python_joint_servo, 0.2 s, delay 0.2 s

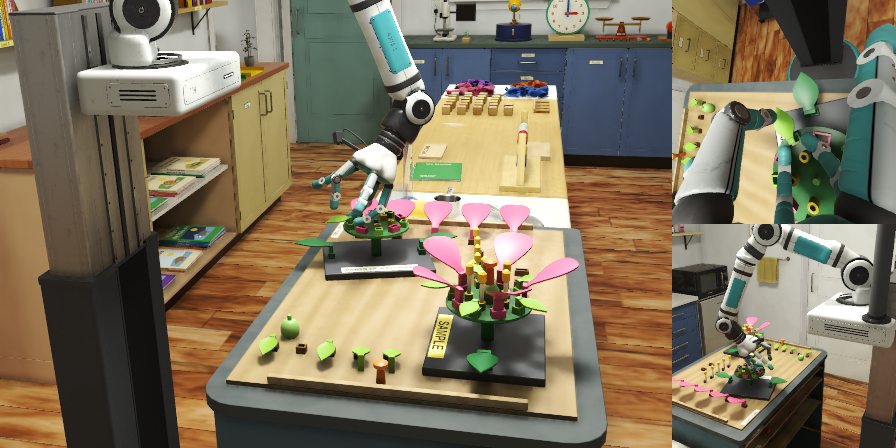R joints -21 60 97 -13 61 -4, 421 82 133, -49 -40 -77, 64 44 -63, 44, tips 0 -28 146, 112 -36 130, 18 25 148, -18 26 148, -111 -36 131. Torso joints 957. Base. Camera 770 -1396 634, -23 92 -33, 97 23 -3
arm.servo_j([-0.359, 1.046, 1.701, -0.235, 1.064, -0.072])
arm.gripper.move(0.044)
arm.move_thumb(0.000, -0.028, 0.146)
arm.move_index(0.112, -0.036, 0.130)
arm.move_middle(0.018, 0.025, 0.148)
arm.move_ring(-0.018, 0.026, 0.148)
arm.move_little(-0.111, -0.036, 0.131)
torso.move(0.957)
base.move(0.000, 0.000, 0.000)

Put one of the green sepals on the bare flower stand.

arm.servo_j([-0.297, 0.902, 1.827, -0.338, 1.019, -0.154])
arm.gripper.move(0.045)
arm.move_thumb(0.000, -0.027, 0.147)
arm.move_index(0.114, -0.037, 0.128)
arm.move_ring(-0.017, 0.023, 0.147)
arm.move_little(-0.113, -0.037, 0.129)
